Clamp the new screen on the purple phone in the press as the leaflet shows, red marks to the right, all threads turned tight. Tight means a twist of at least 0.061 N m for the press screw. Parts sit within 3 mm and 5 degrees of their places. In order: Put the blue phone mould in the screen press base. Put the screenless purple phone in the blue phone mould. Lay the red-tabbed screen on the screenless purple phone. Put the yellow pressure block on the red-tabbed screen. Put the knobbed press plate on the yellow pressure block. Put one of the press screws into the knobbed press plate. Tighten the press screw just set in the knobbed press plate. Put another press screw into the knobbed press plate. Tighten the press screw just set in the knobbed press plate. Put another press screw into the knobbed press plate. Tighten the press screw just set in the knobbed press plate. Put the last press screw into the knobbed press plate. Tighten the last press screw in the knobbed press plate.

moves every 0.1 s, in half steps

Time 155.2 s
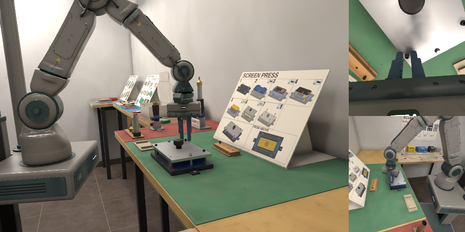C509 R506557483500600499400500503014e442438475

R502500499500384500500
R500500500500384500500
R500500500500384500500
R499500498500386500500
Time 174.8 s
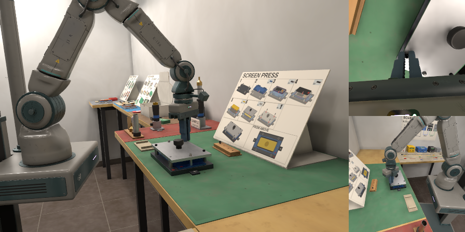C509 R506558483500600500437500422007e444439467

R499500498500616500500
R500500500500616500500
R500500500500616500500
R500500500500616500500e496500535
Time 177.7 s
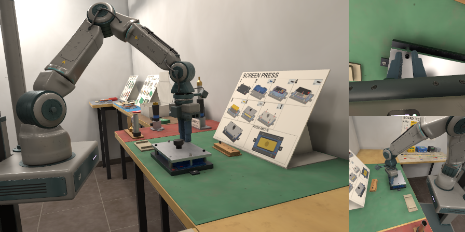C509 R506558483499600499566500425014e439449510

R500498497500406500500
R500498500500390500500
R500500500502384499500
R500500500502384499500
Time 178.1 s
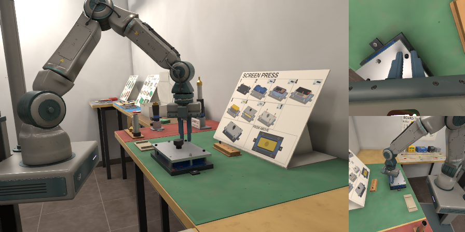C509 R506558483500600500600500493014e439444500

R499498498500386500500
R500498500500384500500
R500500500500384500500
R500500500500384500500e504492470
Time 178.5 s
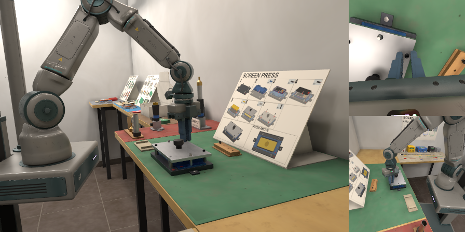C509 R506558483500600500569500572014e440441491

R498498501500384500500
R500498500500384500500
R500500497500384500500
R500500500500384500500
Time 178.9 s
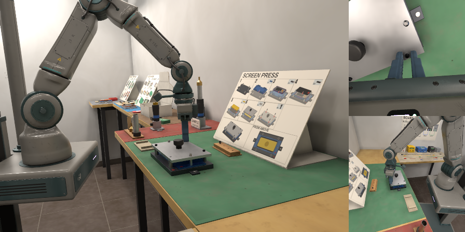C509 R506558483500600500488500599014e441439484

R500500500500386500500
R500498500500386500500
R500500500500384500500
R500500500500384500500
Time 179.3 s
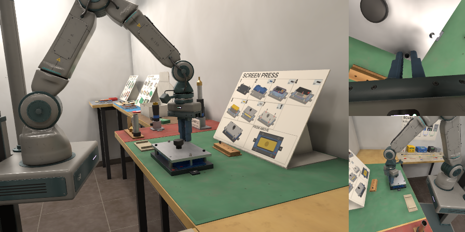C509 R506558483499600500416500555014e442438477

R499500498500384500500
R500500500500384500500e503498479
R500500500500384500500
R500500500500384500500
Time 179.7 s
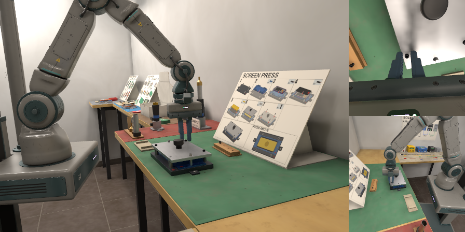C509 R506558483499600499404499471014e443438472

R500500497500384500500
R500500500500386500500
R500500500500400500500
R500498500500418500500
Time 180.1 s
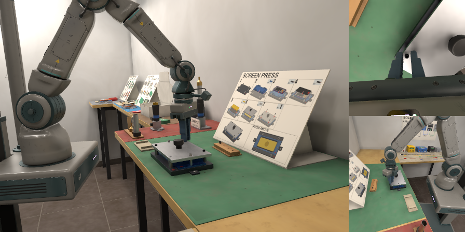C509 R506558483500600499450499413014e444439466

R500498500500452500500
R500500500
hold
hold
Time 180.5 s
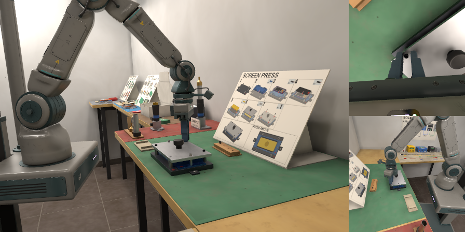C509 R506557483500600499477499403014e444439464

R500500500502532499486
R500500500502568499500
R498500501501592502500
R499500498501606502500e493498532
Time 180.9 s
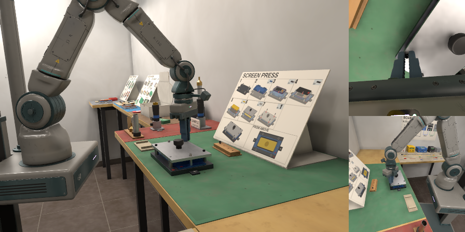C509 R506558483500600500439500421007e444438467

R499500498500610500500
R500500500498610501500
R500500500498612501500
R500500500500612500500
